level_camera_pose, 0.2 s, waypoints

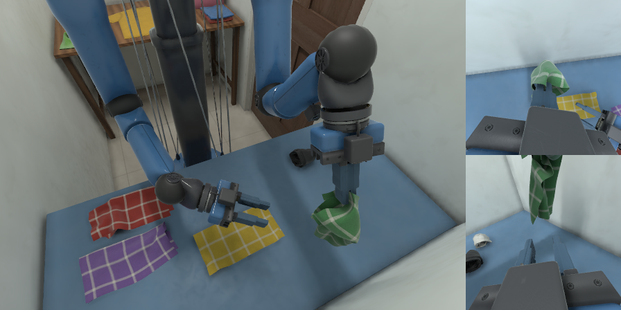R 84 517 218, 96 20 -18, -19 1 -98, 33. L 203 349 185, 19 83 -53, -98 14 -14, 2. Base. Camera 1444, 2 79 61, 100 -2 0
R521629305596520482481501402033 L551587296519583447402514486002 B500500500

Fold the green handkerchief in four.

R521629305596520481481501402033 L551587296519583447402513486000
